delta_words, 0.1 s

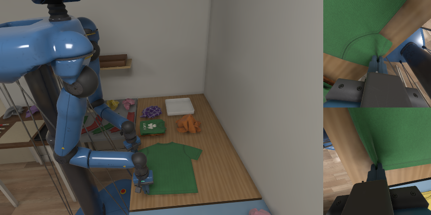R -118 875 604, 7 100 1, 100 -7 7, 5. L -209 873 861, 5 100 4, -81 7 -58, 5. Camera 895, -2 53 85, 100 5 0

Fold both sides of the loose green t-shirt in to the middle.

R up 1 tipaway 0 open 2 L right 1 up 3 cw 1 open 2
